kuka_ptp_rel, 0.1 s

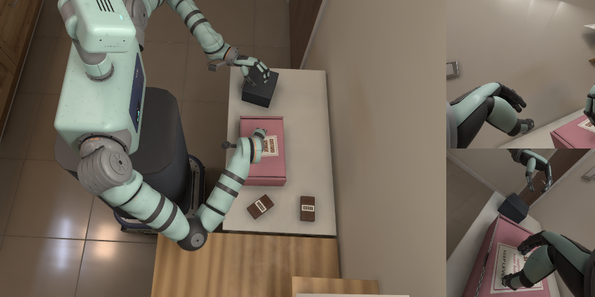R joints 41 32 -45 105 74 -78 21, 434 -22 89, 0 2 -100, 47 88 2, 51, tips 13 8 105, 18 71 105, 4 72 106. L joints 15 65 -41 127 135 30 -65, 444 169 179, 51 -62 -60, -77 -2 -63, 24, tips 13 -21 104, 17 -57 105, 3 -57 105. Torso joints 307. Base. Camera 330 -521 1250, 0 38 -92, 100 2 1

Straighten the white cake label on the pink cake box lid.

R: PTP_REL {A1 0.90, A2 1.03, A3 0.37, A4 1.55, A5 1.14, A6 -1.47, A7 2.17}
R: GRIP(75.9)
R: SET_index({index_x 0.0, index_y 1.6, index_z 0.0})
L: PTP_REL {A1 0.56, A2 0.71, A3 -0.17, A4 0.68, A5 0.67, A6 0.65, A7 -0.28}
L: GRIP(52.3)
L: SET_thumb({thumb_x -0.1, thumb_y 5.7, thumb_z 0.0})
L: SET_index({index_x 0.0, index_y -5.0, index_z 0.0})
L: SET_middle({middle_x 0.0, middle_y -5.0, middle_z 0.0})
